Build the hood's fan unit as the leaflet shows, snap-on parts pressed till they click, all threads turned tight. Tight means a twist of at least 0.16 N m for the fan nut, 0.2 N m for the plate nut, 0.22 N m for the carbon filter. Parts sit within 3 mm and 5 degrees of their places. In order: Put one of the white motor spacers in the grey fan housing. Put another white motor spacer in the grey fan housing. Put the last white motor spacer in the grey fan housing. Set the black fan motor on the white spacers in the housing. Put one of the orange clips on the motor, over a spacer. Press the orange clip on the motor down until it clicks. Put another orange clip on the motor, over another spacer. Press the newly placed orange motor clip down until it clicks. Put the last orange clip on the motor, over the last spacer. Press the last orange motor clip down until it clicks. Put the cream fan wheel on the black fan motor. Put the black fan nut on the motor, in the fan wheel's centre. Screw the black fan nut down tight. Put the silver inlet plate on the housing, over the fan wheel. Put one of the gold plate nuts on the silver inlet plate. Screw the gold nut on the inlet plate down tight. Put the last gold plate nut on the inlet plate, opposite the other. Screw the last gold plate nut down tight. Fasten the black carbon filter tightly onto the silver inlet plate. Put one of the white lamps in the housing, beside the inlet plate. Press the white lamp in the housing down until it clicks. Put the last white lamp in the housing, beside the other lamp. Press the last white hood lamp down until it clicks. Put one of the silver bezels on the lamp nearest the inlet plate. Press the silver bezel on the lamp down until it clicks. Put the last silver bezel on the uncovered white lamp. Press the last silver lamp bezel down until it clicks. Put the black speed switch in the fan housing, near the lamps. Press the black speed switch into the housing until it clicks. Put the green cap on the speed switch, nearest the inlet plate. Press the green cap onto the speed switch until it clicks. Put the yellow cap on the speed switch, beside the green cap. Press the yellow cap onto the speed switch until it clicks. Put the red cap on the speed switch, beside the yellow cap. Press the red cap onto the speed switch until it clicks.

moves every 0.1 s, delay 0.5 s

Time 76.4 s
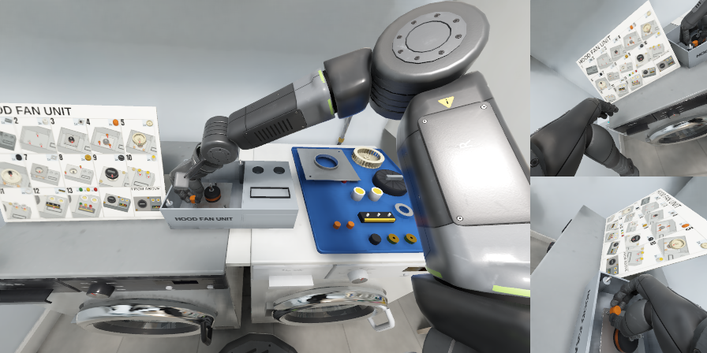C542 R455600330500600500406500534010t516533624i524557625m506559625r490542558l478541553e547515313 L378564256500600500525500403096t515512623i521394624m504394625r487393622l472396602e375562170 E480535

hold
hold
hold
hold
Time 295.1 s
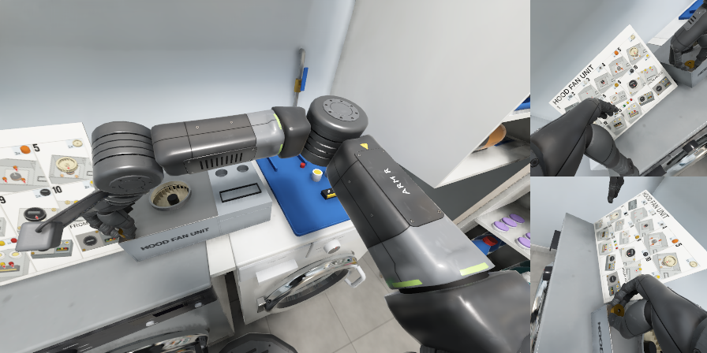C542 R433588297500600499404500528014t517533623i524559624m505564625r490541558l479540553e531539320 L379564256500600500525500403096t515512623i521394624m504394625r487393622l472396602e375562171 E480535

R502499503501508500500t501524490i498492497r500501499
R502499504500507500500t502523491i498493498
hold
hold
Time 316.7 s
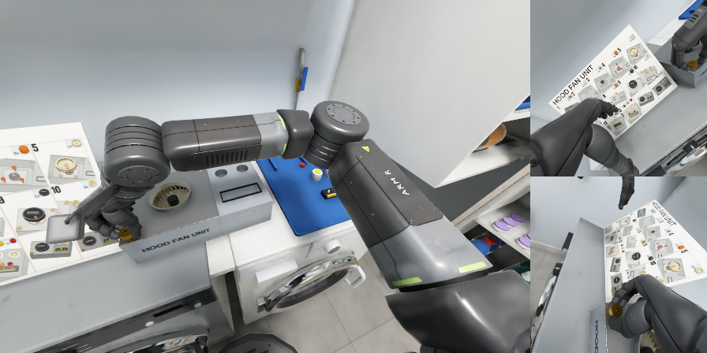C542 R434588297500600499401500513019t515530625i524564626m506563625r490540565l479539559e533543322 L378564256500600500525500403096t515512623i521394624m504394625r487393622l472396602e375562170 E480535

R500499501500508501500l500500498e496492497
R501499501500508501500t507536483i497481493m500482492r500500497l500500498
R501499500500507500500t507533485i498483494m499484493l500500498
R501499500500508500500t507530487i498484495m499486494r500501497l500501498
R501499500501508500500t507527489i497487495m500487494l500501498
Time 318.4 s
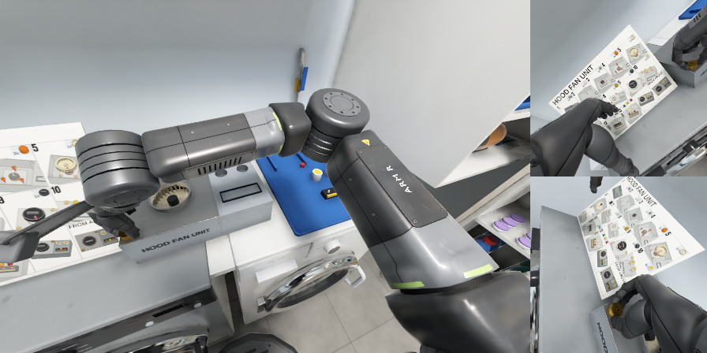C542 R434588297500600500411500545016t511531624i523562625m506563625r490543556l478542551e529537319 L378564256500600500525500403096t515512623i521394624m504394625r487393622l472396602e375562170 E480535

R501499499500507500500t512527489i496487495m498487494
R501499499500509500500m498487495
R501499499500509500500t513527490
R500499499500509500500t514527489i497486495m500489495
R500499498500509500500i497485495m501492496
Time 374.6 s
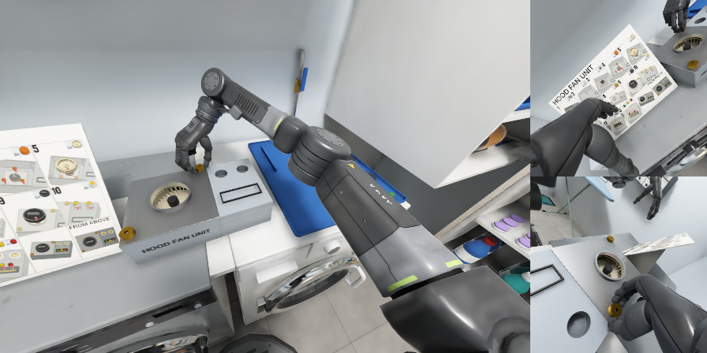C542 R456588351500600499430499429022t515528624i524564626m506565625r490540566l478539560e525554320 L378564256500600500525500403096t515512623i521394624m504394625r487393622l472396602e376562170 E480535

R502498500500541501500t501510497i499494498m499494498r500500497l501500497
R502498500500548501500r500500497
R502498500500554501500t501509498i498493498l500500498e547492505
R502498499500555501500r499500497l500500498
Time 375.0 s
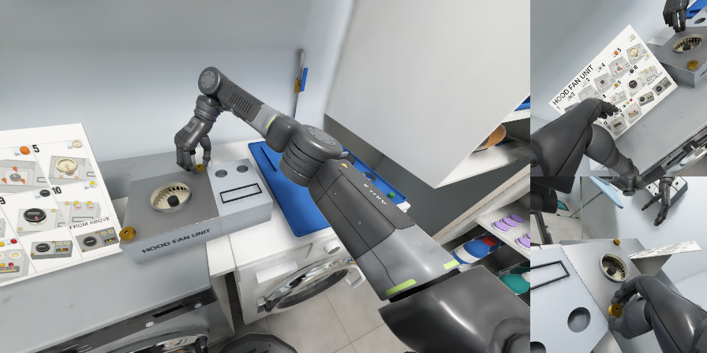C542 R456588351501600500427500431019t515530624i524563625m507564625r491540565l479539558e530555322 L378564256500600500525500403096t515512623i521394624m504394625r487393622l472396602e376562170 E480535

R502498499500553501500
R502498499500552501500r500501497l500501498
R502498499500552501500
R502498499500553500500
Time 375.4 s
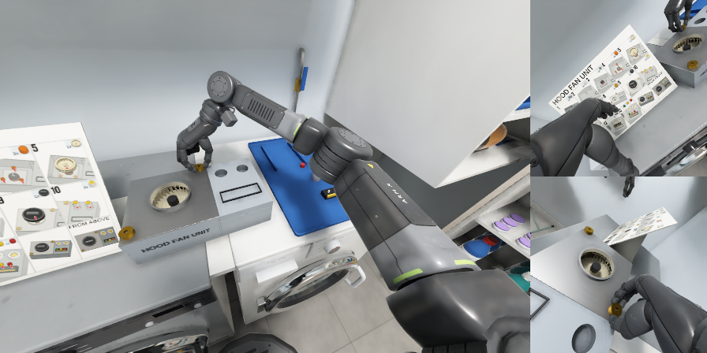C542 R456588351501600500402501481018t515531624i525563625m506564625r491540561l480539555e549556325 L378564256500600500525500403096t515512623i521394624m504394625r487393622l472396602e375561170 E480535

R501499499500557500500r499501499l500501499
R501499499501560499500
R501499499501562499500
R501499499500562499500r500501499l500501499
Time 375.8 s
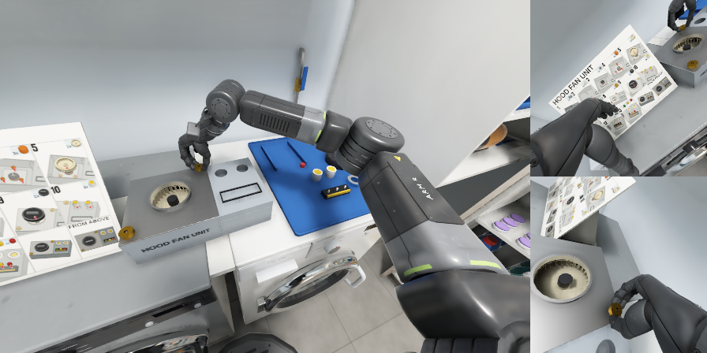C542 R456587350500600499413501550018t514531624i524563625m505564625r490540558l479540553e555548325 L378564256500600500525500403096t515512623i521394624m504394625r487393622l472396602e375561170 E480535

R502499499500562500500e442495484
R502499499500562500500e441491478
R502499499500561499500e440493473
R501499498500551499500
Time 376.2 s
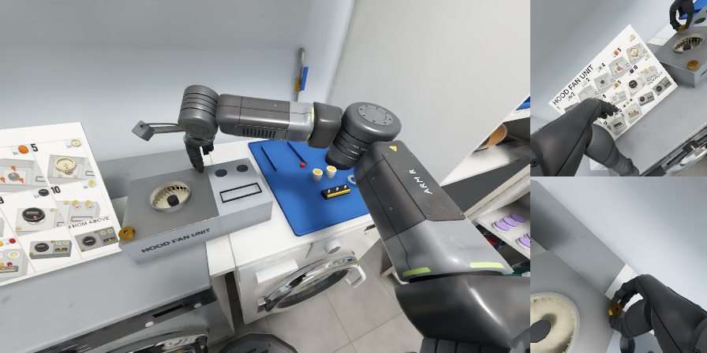C542 R456587350500600499471501596018t515531624i524563626m505564625r490541557l478541552e541542323 L378564256500600500525500403096t515512623i521394624m504394625r487393622l472396602e375561170 E480535

R502499498500530499500
R502499498
hold
hold
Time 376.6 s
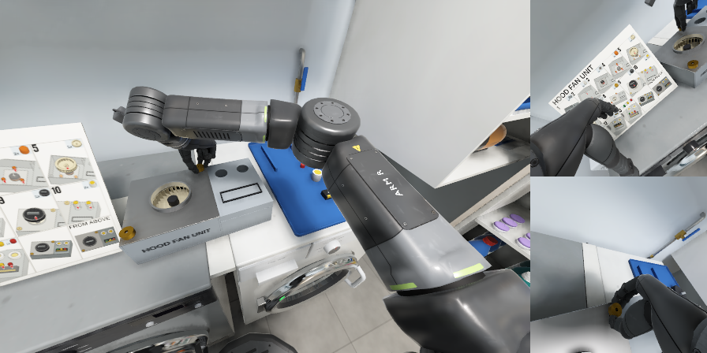C542 R456588350499600500551501586018t515530624i524563625m505563625r490542556l478542551e520540316 L378564256500600500525500403096t515512623i521394624m504394625r487393622l472396602e376561170 E480535

Rt500508498i499494499m501497499r500501500
R502499499500495500500t500503499i500498499m500499499
R502499499500476501500t500499500i500500499m500501500r500499500e522492511
R502499500500454501500i499501500r500499500
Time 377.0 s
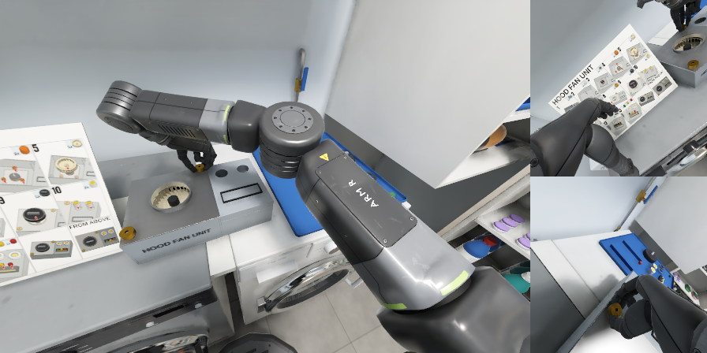C542 R456588350500600500579500561018t515530624i524563625m505563625r490542556l478542551e512541312 L379564256500600500525500403096t515512623i521394624m504394625r487393622l472396602e376561170 E480535

R503499500500440501500t499498500i499501500m500502500
R502498500500437500500t499498500i500502500m500502500e558493519
R501498499500438500500
R501498499500438501500i500501500e554505513
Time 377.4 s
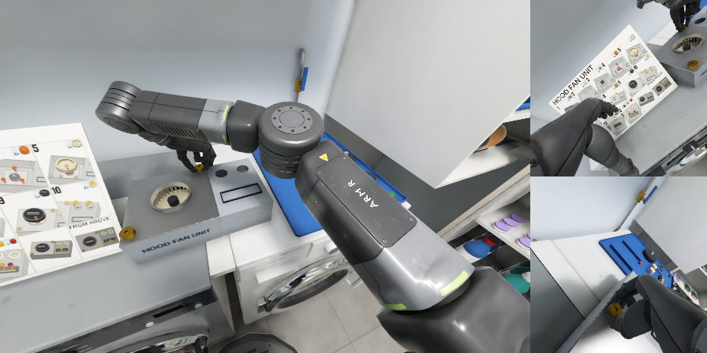C542 R456588350500600500577500564019t516530624i525563626m506563625r490543556l478542551e515540313 L379564256500600500525500403096t515512623i521394624m504394625r487393622l472396602e376562170 E480535

R501499499500438501500
R502498500500438501500i500501500r500500502l500499501e545516508
R501498500500442501500
R501498501500446502500l500500501
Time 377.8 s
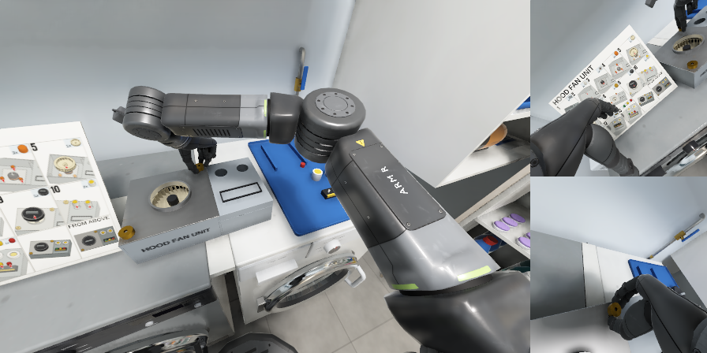C543 R457587350500600500511500599024t515527624i524566626m506565625r490542556l478542551e536537321 L379563256500600500525500403096t515512623i521394624m504394625r487393622l472396602e375561170 E480535

R500499500500449502500
R501499501500451501500
R501498501500451501500r500499501l501500501
R501498501500449501500
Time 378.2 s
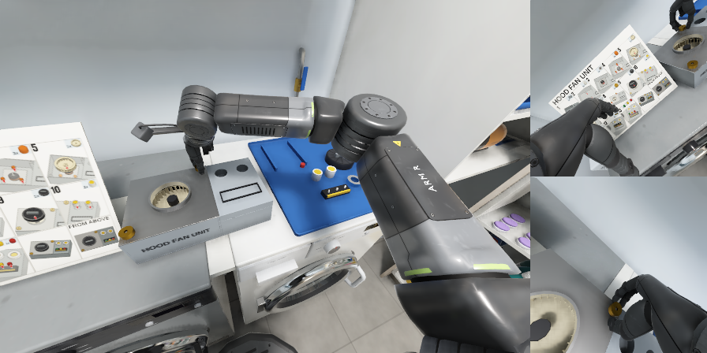C542 R457588350501600500436501577026t515527624i524568626m506566625r490542557l478541551e552542324 L378564256500600500525500403096t515512623i521394624m504394625r487393622l472396602e375561170 E480535

R501499500500447501500
R500500499500448501500l500499501
R500500499501453500500m500501500r500500502l500498502
R500500499501458500500t500502500i499498500m501499500r500499507l501498507
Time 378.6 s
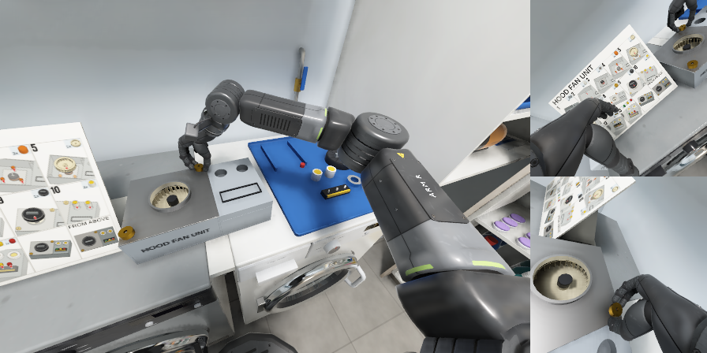C542 R456587350501600500402501520026t515527624i524568625m506566625r490542558l478541552e553552325 L378564256500600500525500403096t515512623i521394624m504394625r487393622l472396602e375561170 E480535

R501498499501470500500t500505500i499494500m501496500
R502498499500484500500t500505500l500500504
Rt500502500i500499500m500501500
R502499500501501499500t500506498i500500499m500500499r500501499l500500499
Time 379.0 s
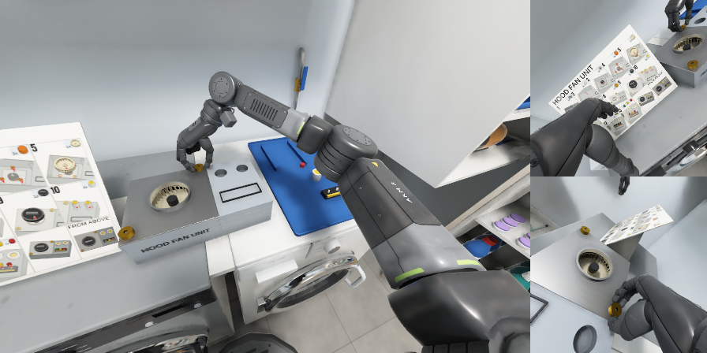C542 R456587350500600499411499454026t515527624i524568625m506566625r490541559l478541553e536555324 L378564255500600500525500403096t515512623i521394624m504394625r487393622l472396602e375561170 E480535

R502499500501513499500t500509497i500497498m499497498r500500497l501500497
R501499500501527500500t501510497i499495498m499495498e541507513
R502498500500537501500r500500497l501500497
R502498499500544501500t501509498i499495499m500495499r500500497
